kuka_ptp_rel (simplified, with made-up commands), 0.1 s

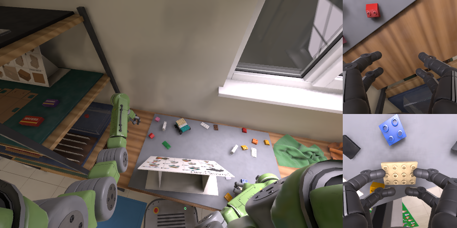R joints 66 -51 58 78 145 107 -151, 165 -398 42, -4 3 -100, -63 -78 0, 47, tips 18 -32 131, 18 31 131, -18 17 126, -18 -16 127. L joints 5 24 16 60 41 -122 -11, 600 245 133, 3 3 -100, -67 74 0, 70, tips 19 43 145, 18 -43 145, -18 -42 145, -18 42 145. Torso joints 815. Base. Camera 108 -4 875, 61 -3 -79, -5 -100 0

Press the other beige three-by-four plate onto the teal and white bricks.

R: PTP_REL {A1 0.38, A2 0.14, A3 0.21, A4 0.00, A5 -0.24, A6 0.53, A7 0.61}
R: GRIP(32.3)
L: GRIP(70.1)
